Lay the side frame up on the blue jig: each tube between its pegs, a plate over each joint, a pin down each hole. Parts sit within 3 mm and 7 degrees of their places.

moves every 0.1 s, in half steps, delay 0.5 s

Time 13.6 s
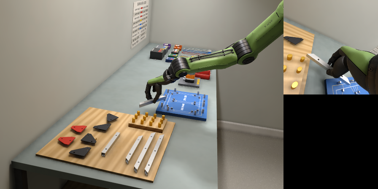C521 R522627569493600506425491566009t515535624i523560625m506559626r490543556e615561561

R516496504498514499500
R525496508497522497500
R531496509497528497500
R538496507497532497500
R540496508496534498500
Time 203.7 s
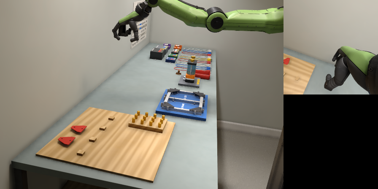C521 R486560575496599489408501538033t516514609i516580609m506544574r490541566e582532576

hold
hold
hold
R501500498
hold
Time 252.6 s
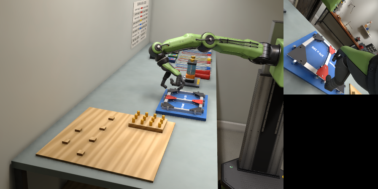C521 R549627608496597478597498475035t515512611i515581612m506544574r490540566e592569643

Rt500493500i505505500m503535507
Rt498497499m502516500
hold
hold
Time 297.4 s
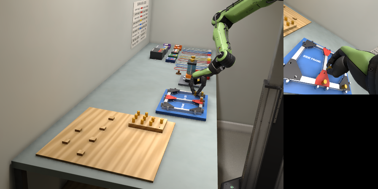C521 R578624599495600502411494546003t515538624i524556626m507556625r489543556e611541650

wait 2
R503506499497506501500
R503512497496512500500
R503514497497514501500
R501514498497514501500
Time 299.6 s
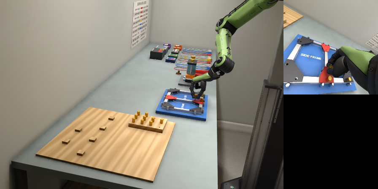C521 R579630599495600501419495559003t515538624i525556626m506555624r489543556e617548647

hold
hold
R500498500t502510497m501499500
Rt502508498i498491497m501500501
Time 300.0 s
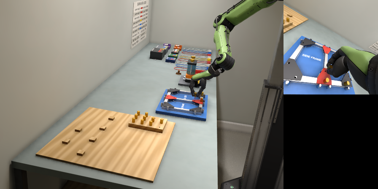C521 R579627599495600501414495551003t515538624i524557626m506554624r489543556e614544649

hold
Rm500499500
hold
hold
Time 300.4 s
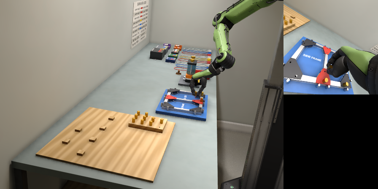C521 R579626599495600500413496549003t515538624i524557626m505554624r489543556e613542650

R499514502500506500500
R498526504500514500500
R499526502500516500500
R500518500500514500500
R500514500500510500500
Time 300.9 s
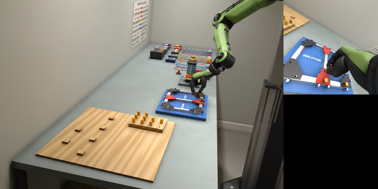C521 R579626599495600500413495549003t515537624i524557626m506555625r489543556e613542650

R501512498500508500500
R500506500500506500500
R500502500
hold
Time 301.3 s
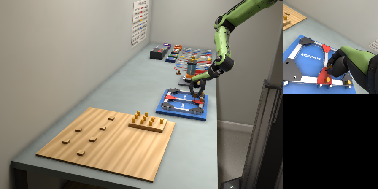C521 R579630600495600501417496555003t515537624i524557626m506555625r489543556e615546649

hold
hold
Rt501504499i499495499
Rt499500500i500499500m500499500
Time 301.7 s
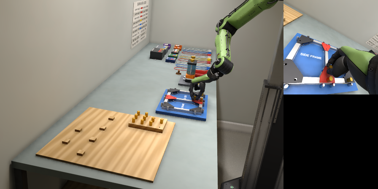C521 R579632600495600501420496560003t515537624i524557626m506555625r489543556e617549647

Rt500499500i500501500m500502500
Rt500497500i500503500m500503500
Rt500496500i500504500m500505500
Rt500496500i499504499m500504500
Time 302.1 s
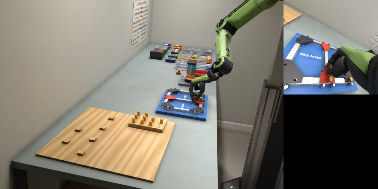C521 R579632600495600501421496561003t515537624i524557626m506555625r489543556e617549647

Rt500498500m500503500r500499503
Rr501498506
Rm500502501r501498507
Rr500499506
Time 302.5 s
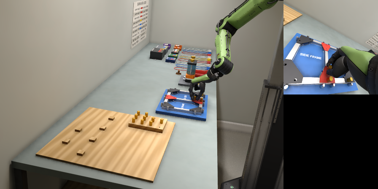C521 R579632600495600501421496561008t515535625i525559626m506557625r489543556e617549647

R500498500500498500500i500499500m500501500r500500504
R500492500500494500500
R500486500500490500500r500500502
R500482500500488500500
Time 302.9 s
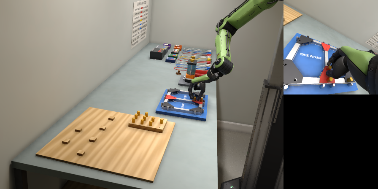C521 R579632600495600501421496561015t515532625i524562625m506561625r490541560e617549647

R497478492500486500500
R491470475501484503500
R477470451501482503500
R462478430503482503500
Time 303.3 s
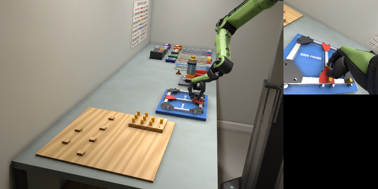C521 R579631600495600501419496559015t515532625i524562625m506562625r490541565e617548647

R450488418504484502500
R445494414503484499500
R445498414503482499500
R443500418501482498500
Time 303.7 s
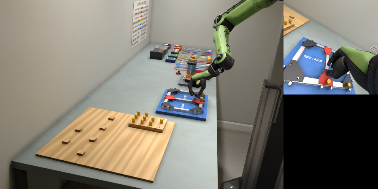C521 R577626597494600500413495550015t515532625i524562625m506562625r490540566e613544649

R441500419501482498500
R439500418501482498500
R439500418501482498500
R438498420501482498500
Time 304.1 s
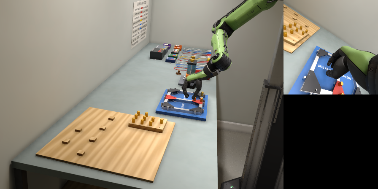C521 R567624580494600502408494538015t515532625i524562625m506562625r490540566e610550639

R437498422501482498500
R437498422499482497500
R438500424498480499500
R438502424498480499500
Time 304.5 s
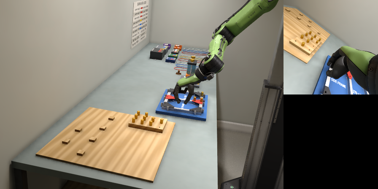C521 R555624563496600502404496526015t515532625i524562625m506562625r490540566e608556624

R448508437496482498500
R464512457496486498500
R479514478498490499500
R489510491
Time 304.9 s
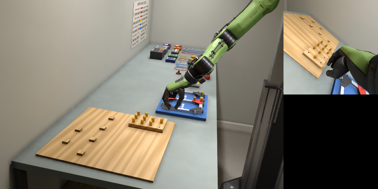C521 R542624546498600502401498513015t515532625i524562625m506562625r490540566e606559606

hold
R500502500
hold
R500500500
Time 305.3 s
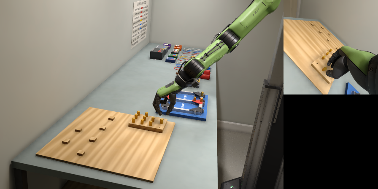C521 R532627534500600501400500501015t515532625i524562625m506562625r490540566e604557589

hold
hold
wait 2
R500510500500496500500
R500522500499490502500
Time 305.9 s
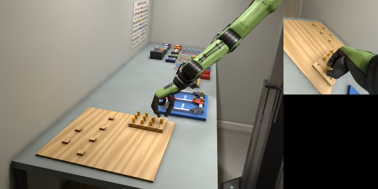C521 R531628533500600500400500500015t515532625i524562625m506562625r490540566e603556586

R501526498500490500500
R501524498500490500500
R501516498
R502510501500496500500
hold
R500506500
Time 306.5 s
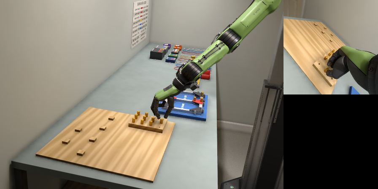C521 R531630533500600500400500495015t515532625i524562625m506562625r490540566e604556586

hold
Rm500501501
Rt500505500i500496500m500498501
Ri500495500m500497501
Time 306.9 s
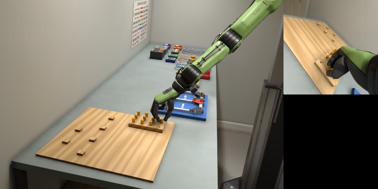C521 R531633533500600500400500491015t515532625i524562625m506561625r490540566e604556584

Rt500506500i500494500m500496500
Rt500501500i500494500m500495500
Ri499500500m500495500
Rm500495500
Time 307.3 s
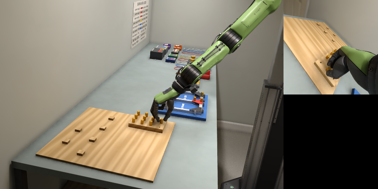C521 R531633533499600500400499491014t515532625i524561625m506561625r490540566e604556584

Rt501508498i499495499m500499499r500500499
Rt501513496i499492498m500499498r500500497
Rt501514496i499491497m500498498
Rr500500497
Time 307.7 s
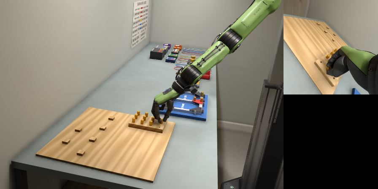C521 R531634533500600500400500491006t514535625i525556626m506556625r490540566e604556584

R500498500m500496498r500500497
R500490500500504500500
R500478500500508500500t503511497r500500497
R500466500500512500500
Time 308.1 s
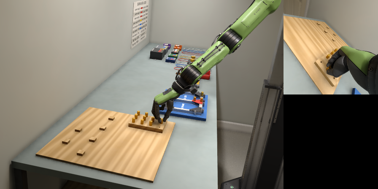C521 R531634533500600500400500491004t514536625i524556626m506555625r490540564e604556584

R501460503499514502500r500501497
R504456512500510504500
R507454529501506509500
R517462557499504513500r500501498
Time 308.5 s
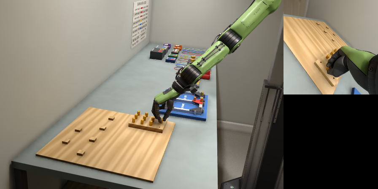C521 R531633533500600500400500493003t513537624i525556626m506555625r490540561e604556584

R526472582498504514500t504512496i497491497
R533488598499502513500t504513496m499495498r500501499
R535498603500500511500t504515495i497490496
R537504604499500508500i497488496
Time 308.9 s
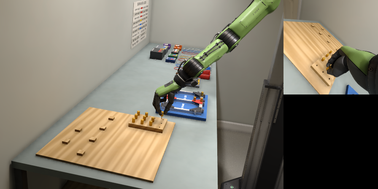C521 R531624535498600500400498501003t514537625i525556626m506555625r490541558e603556589

R535502603
R535500603498502504500
R534498605
R532496606503502499500
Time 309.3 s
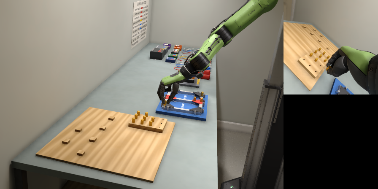C521 R536619552488599499401488503003t514537625i524557626m506554625r490542556e602555612

R532498606503502497500
R530510604503502493500
R530522599503504488500
R523530579501504487500
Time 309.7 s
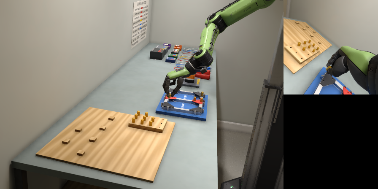C521 R543619574484599498401484504002t514538625i524557627m505553624r490543556e599542634

R516532556500504489500
R511526535
R507518520502502496500
R503508508
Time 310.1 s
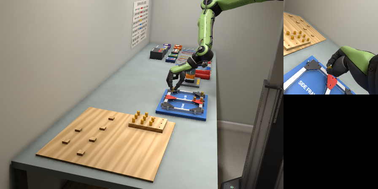C521 R549619595487599500401487505002t514538625i524557627m505553624r490543556e593522644

hold
hold
R502500501
hold
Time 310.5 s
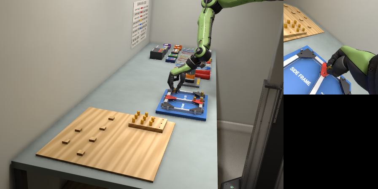C521 R553625606494600500400494507002t514538625i524557627m505553624r490543556e594519647

Ri497487495m501498499
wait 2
R503502499496504500500t503510497i498490496m500499500
R503506499494510500500
R504508500491512501500
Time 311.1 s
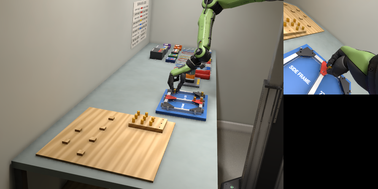C521 R553625607494600501400494507002t514538625i524557627m505553624r490543556e595520648

R504508502491512501500
R502510501496510500500
R500514500
R500516500500504500500
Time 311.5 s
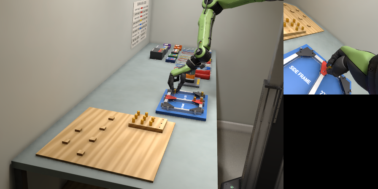C521 R553626606495600499401495509003t514537625i525556626m506554625r490543556e595521648

R501516498500506500500t503511496i497489496m500498499
R501514498t503512496
R501510498500504500500
hold
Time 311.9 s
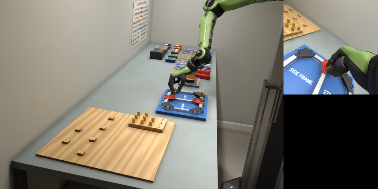C521 R554628606494600495402495517003t514537625i525556626m506554625r490543556e597524649

Rt504512496
hold
hold
Rt502506498i498494498m500499499
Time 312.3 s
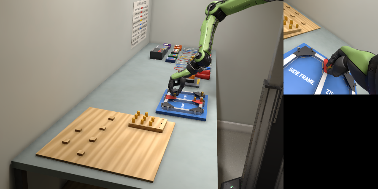C521 R553631606494600495402495520003t514537624i525556626m506554625r490543556e601529649

Rt499500500i500499500m500499500
Rt500499500i500501500m500502500
Rt500498500i500503500m500503500
Rt500497500i500504500m500505500
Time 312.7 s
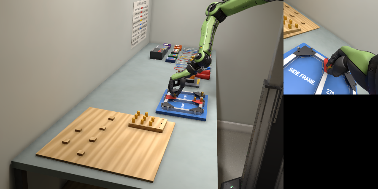C521 R554632606494600495402495521003t514538624i525556626m506554625r490543556e601530649

Rt501495499i500506499m500506500r500499502
Rt501497500i499504499r500499505
Ri499501499r500498506
Ri499499500m500501501r500499506
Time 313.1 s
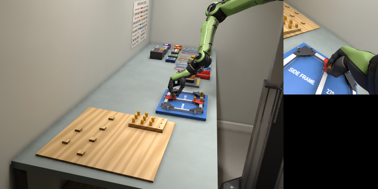C521 R554631606494600495402495521006t514536625i526558627m506555625r490543556e601530649

Ri499499500r500499505
R499494502500498500500
R499482502500494500500
R500472500500492500500
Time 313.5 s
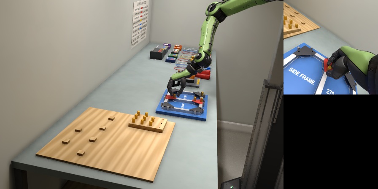C521 R554631606494600495402495521015t515532624i525563626m506561625r490541560e601530649

R500466500500492500500
R503472499500494500500
R503486499
hold
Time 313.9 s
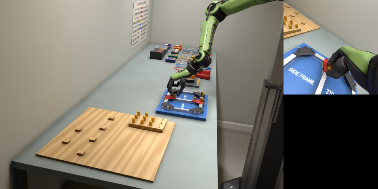C521 R553631606494600495402495520015t515531625i524562626m506562626r490540565e601530649

hold
B502500501
B510500502
B521500504
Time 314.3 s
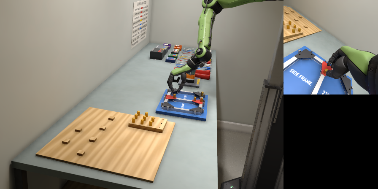C521 R553625606494600495401495515015t515532625i524562626m506562626r490540566e595520648

B533500506
B543500508
B552500510
B559501512
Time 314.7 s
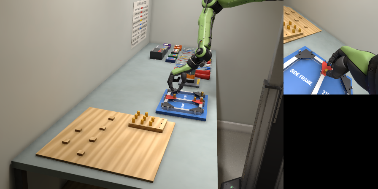C521 R553625606494600495401495515015t515532625i524562626m506562626r490540566e594519647

B564501514
B568501514
B569501513
B569501513
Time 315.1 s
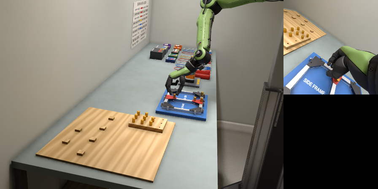C521 R549625589494600495401495513015t515532625i524562626m506562626r490540566e590519634

B567501513
B564501512
B557501511
B549500509
